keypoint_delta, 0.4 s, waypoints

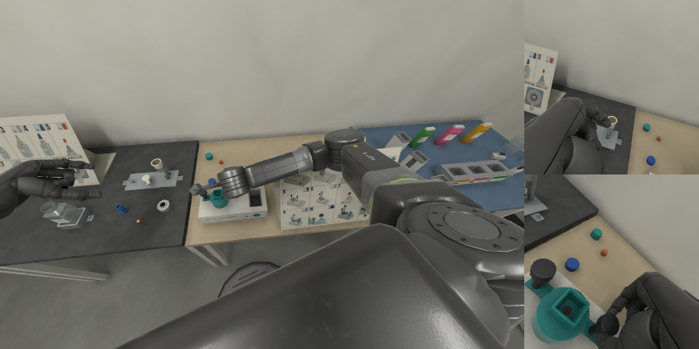R -110 565 336, 0 100 -1, -24 0 97, 11, tips 16 29 124, 15 65 126, 7 45 63, -10 42 56, -22 42 51. L -379 321 214, 56 70 43, 61 0 -79, 54, tips 16 0 125, 15 -93 126, 6 -44 74, -10 -40 66, -22 -39 59. Base. Head -23 54. Camera 690, 0 81 58, 100 0 0

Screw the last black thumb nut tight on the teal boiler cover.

R499499499492500511512500490t502518495i503482494m500499500r500500500l500500500 L500501500502499496497499503t500500500i500500500m500500500r500500499l500500500 B500500500 E500500
